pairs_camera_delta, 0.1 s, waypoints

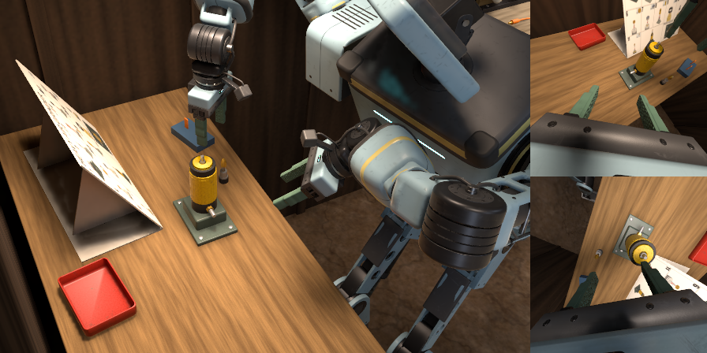R -115 -103 1352, -4 73 68, -39 62 -68, 76. L 38 25 1225, -73 40 56, 20 -66 73, 68. Base. Camera 1078, 4 -73 -68

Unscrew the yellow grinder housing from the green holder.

R: position x=-11 y=+23 z=-27 rotation rx=-2.0 ry=+26.0 rz=+24.5 | L: position x=+0 y=+0 z=+1 | base forward=+0 left=+0 turn_left=+0.0
